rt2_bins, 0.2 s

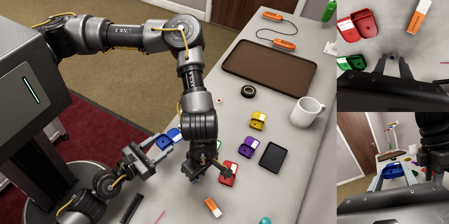R 449 227 120, 30 95 1, 95 -30 -1, 52. L 579 228 26, 0 0 -100, -31 -95 0, 34. Camera 704 -126 820, -34 52 -78, 84 53 -1

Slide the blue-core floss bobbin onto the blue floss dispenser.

0 128 128 128 128 128 128 149 128 128 124 128 128 128 176
